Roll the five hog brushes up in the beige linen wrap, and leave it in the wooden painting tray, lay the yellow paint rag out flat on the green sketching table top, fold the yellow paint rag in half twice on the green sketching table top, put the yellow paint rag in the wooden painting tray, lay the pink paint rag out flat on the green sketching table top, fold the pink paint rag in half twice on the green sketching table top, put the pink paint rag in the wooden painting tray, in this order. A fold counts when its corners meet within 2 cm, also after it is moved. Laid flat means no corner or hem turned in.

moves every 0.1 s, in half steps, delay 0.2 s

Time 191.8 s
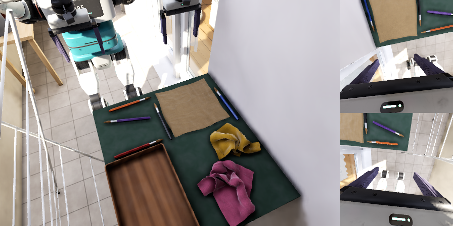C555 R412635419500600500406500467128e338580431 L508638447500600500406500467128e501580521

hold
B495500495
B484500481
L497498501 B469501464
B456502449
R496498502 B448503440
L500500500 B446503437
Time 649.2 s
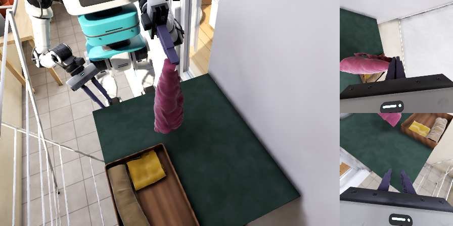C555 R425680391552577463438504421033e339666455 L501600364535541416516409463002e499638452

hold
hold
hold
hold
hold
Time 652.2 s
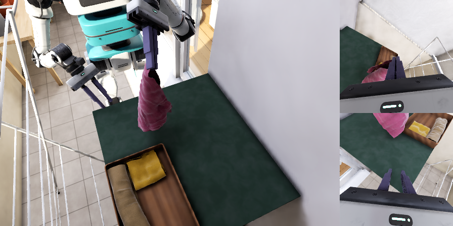C555 R425680391552577463438504421033e339666455 L485600360505549413438433459002e511628451

L486498496500520484500
L486500496500518484500
L486500496500518484500
L486500496499518486500
L488500497499518486500
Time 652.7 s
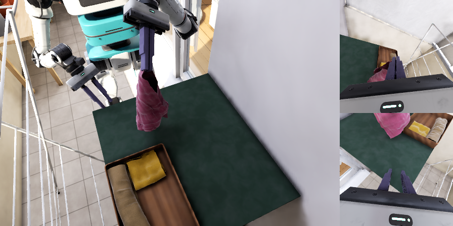C555 R425680391552577463438504421033e339666455 L481600358497551414422445470002e513625451

L488500497500518484500
L486498496500518484500
L487500495500518484500
L489500496502520485500
L488500497499520486500
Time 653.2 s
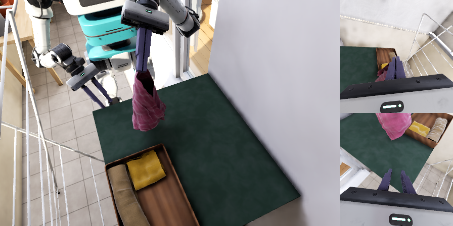C555 R425680391552577463438504421033e339666455 L477600357490552415411457484002e516623451

L488500497499518486500
L488500497500518484500
L488500497500518484500
L489500498500518484500
L491500499500518484500
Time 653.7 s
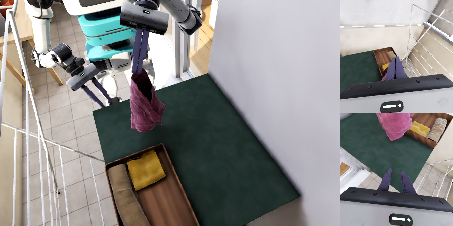C555 R425680391552577463438504421033e339666455 L474600357484554417405469499002e517620450

L489500498499518486500
L490502497499518486500
L492500498500520484500
L493500500500520484500
L493502500500518484500
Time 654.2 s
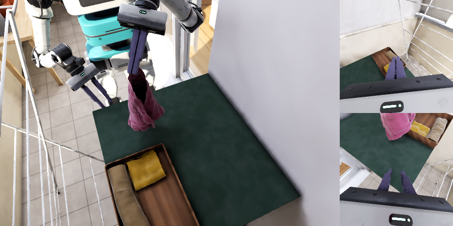C555 R425680391552577463438504421033e339666455 L471600356477557421403485518002e518617450

L494500499501516487500
L496500500501510491500
hold
L500500500
hold
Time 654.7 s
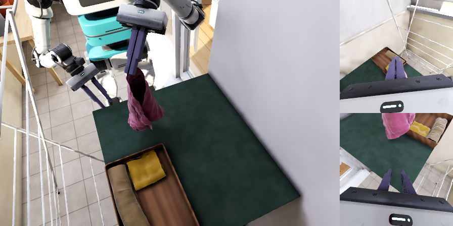C555 R425680391552577463438504421033e339666455 L469601356473560425405496530002e519613449

hold
hold
hold
L501500498
hold
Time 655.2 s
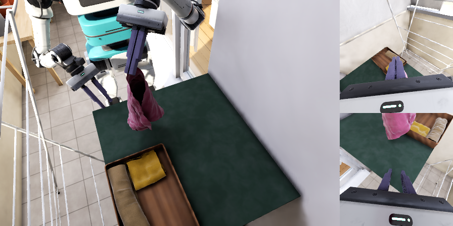C555 R425680391552577463438504421033e339666455 L469601356473560425405496530002e519613449

hold
hold
hold
hold
hold
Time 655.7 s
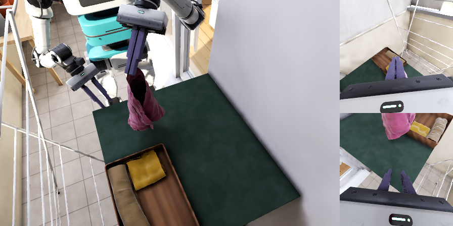C555 R425680391552577463438504421033e339666455 L470601356473560425405496530002e519613449

hold
hold
hold
hold
hold
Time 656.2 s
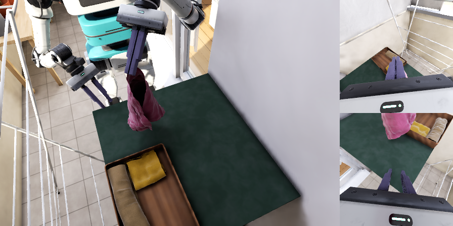C555 R425680391552577463438504421033e339666455 L470601356473560425405496530002e519613449

hold
hold
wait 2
L502502501502508489500
L501504503501514479500
L501504503501516475500
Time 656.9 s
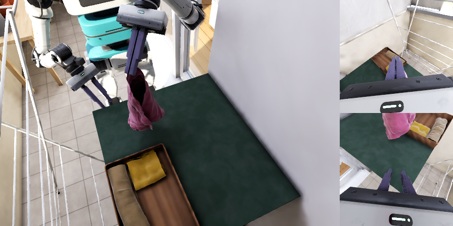C555 R425680391552577463438504421033e339666455 L470601356473560425405496530002e519613449

L503506502501516475500
L503506502501518475500
L504506505501518475500
L502504504501516475500
L503504502502516473500
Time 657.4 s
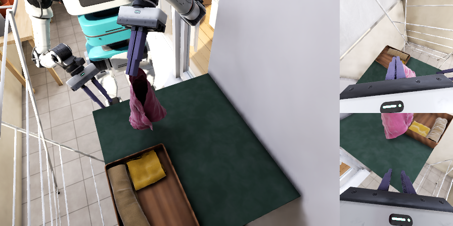C555 R425680391552577463438504421033e339666455 L470602356476566429412516544002e519608448

L503506502502516473500
L505506503501516475500
L505506503501516475500
L505506503501516475500
L503504502501516475500
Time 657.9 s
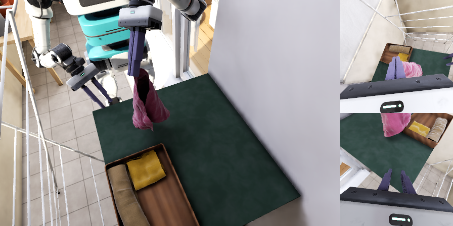C555 R425680391552577463438504421033e339666455 L472604357483573433428537559002e519603447

L503504502501518475500
L503506502502518478500
L503504502505520480500
L503504502505520480500
L502506504505520480500
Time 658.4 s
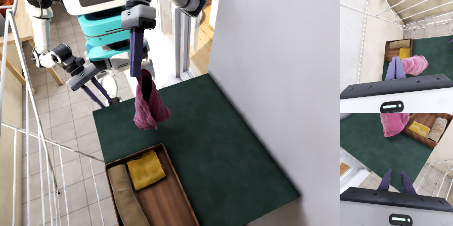C555 R425680391552577463438504421033e339666455 L473605358490577437449550570002e519598447

L502506504504520481500
L503506502504522481500
L503504502505522480500
L503504502505520480500
L502504504505520480500
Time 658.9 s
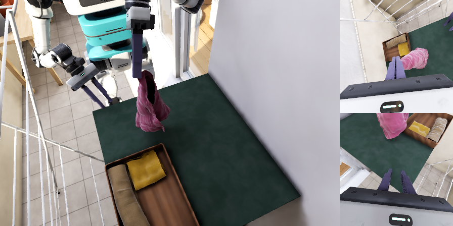C555 R425680391552577463438504421033e339666455 L474607358492581442474554580002e518594446

L503506502505520480500
L503504502504520481500
L505506503504520481500
L505504503505522480500
L503504502505522480500
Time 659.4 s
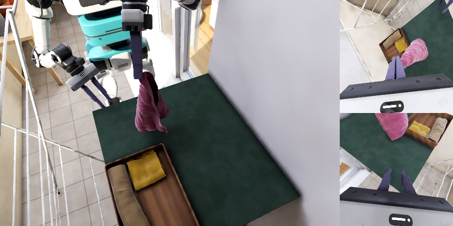C555 R425680391552577463438504421033e339666455 L474608359497585447500553585002e516591445

L503506502504522481500
L503506502503522483500
L506504501502522485500
L505504503500522484500
L503506502500522484500
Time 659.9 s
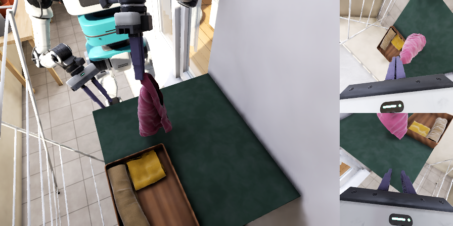C555 R425680391552577463438504421033e339666455 L476609360502587451527547584002e515588444

L503506502503522483500
L505506503503522483500
L502506504500522484500
L503506502500522484500
L505506503502522485500
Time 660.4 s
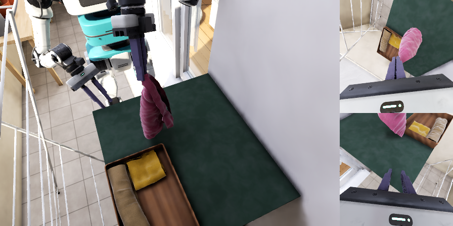C555 R425680391552577463438504421033e339666455 L477611360505587451548541578002e515587445

L505504503502522485500
L503504502501522482500
L502504501501522482500
L502504501502520485500
L503502502501512491500
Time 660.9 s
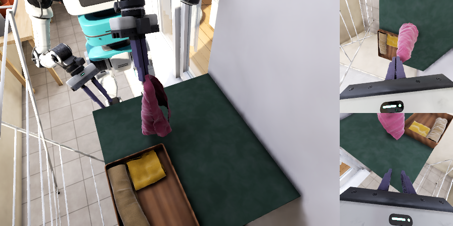C555 R425680391552577463438504421033e339666455 L478612361508587451571529564002e516587446

hold
L500500500500502500500
hold
hold
hold
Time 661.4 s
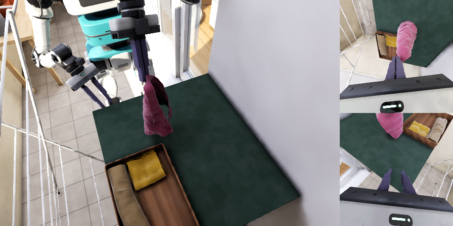C555 R425680391552577463438504421033e339666455 L478613361509586451578525558002e517586446

hold
hold
hold
hold
hold
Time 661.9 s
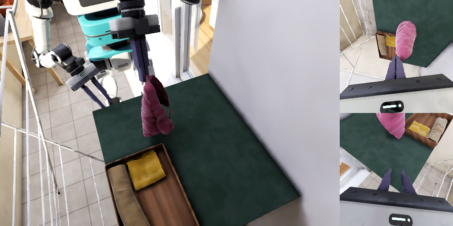C555 R425680391552577463438504421033e339666455 L478613361509586451578525558002e517586446

hold
hold
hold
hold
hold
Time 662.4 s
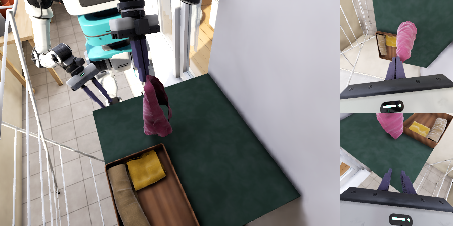C555 R425680391552577463438504421033e339666455 L478613361509587451578525558002e517586446

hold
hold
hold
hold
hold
